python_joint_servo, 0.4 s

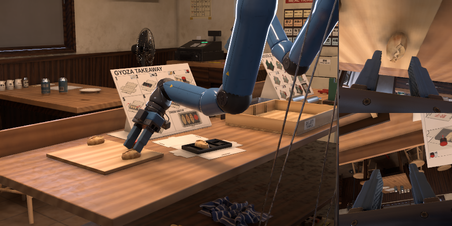R joints 19 31 109 12 -100 -12, 652 -360 1140, 64 0 -77, 0 100 0, 44. L joints -7 9 86 -40 -95 90, 497 311 853, 4 64 -77, -100 6 0, 45. Torso joints 726. Base. Camera -658 1217 1241, 72 -67 -19, -68 -73 -1
right.servo_j([0.323, 0.533, 1.895, 0.207, -1.752, -0.212])
right.gripper.move(0.044)
left.servo_j([-0.116, 0.153, 1.495, -0.700, -1.666, 1.566])
left.gripper.move(0.045)
torso.move(0.726)
base.move(0.000, 0.000, 0.000)

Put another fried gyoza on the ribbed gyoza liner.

left.servo_j([-0.103, 0.155, 1.457, -0.698, -1.628, 1.581])
